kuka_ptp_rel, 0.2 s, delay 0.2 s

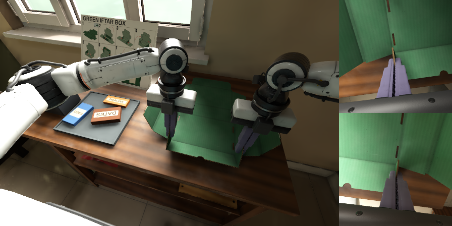R joints 99 31 -104 99 -80 81 -115, 437 -119 63, -8 0 -100, 2 -100 -1, 2. L joints 76 29 -74 99 83 -102 69, 434 107 62, -8 -1 -100, 2 -100 1, 2. Torso joints 290. Base. Head 17 47. Camera 146 23 479, 65 20 -73, 29 -96 0

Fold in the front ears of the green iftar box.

R: PTP_REL {A1 -2.61, A2 -5.76, A3 0.17, A4 -14.10, A5 5.35, A6 7.16, A7 -7.46}
R: GRIP(0.2)
L: PTP_REL {A1 3.16, A2 -5.18, A3 -5.12, A4 -14.39, A5 7.70, A6 -2.23, A7 -7.47}
L: GRIP(0.0)
